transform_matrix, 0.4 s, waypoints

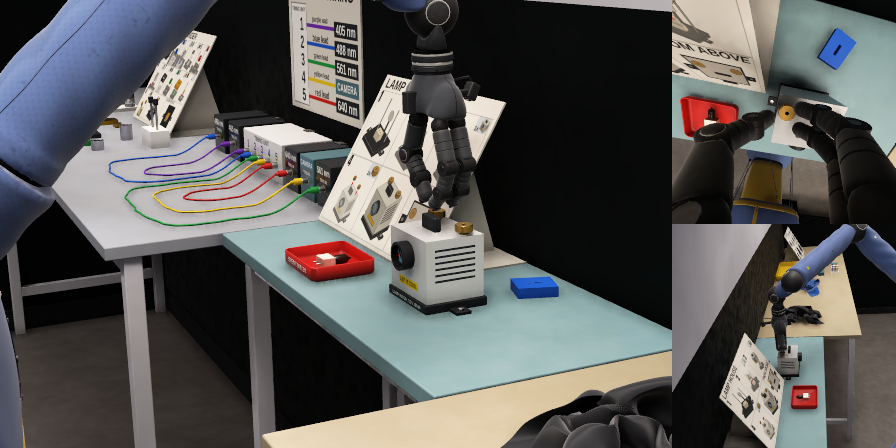R 792 96 150, 1 0 -100, 23 -97 0, 24, tips 0 -23 176, 15 22 178, -15 23 179. Base. Camera 170 -1401 525, 29 92 -25, 95 -31 -3
matrix: 0.973 0.232 0.010 0.792 0.232 -0.973 0.002 0.096 0.011 0.001 -1.000 0.150; gripper: 0.024; thumb: 0.000 -0.023 0.176; index: 0.015 0.022 0.178; middle: -0.015 0.023 0.179
base: 0.000 0.000 0.000

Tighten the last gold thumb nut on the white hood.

matrix: 0.830 0.558 0.014 0.791 0.558 -0.830 0.001 0.096 0.012 0.006 -1.000 0.150; gripper: 0.011; thumb: 0.000 -0.016 0.177; index: 0.015 0.016 0.178; middle: -0.015 0.015 0.179
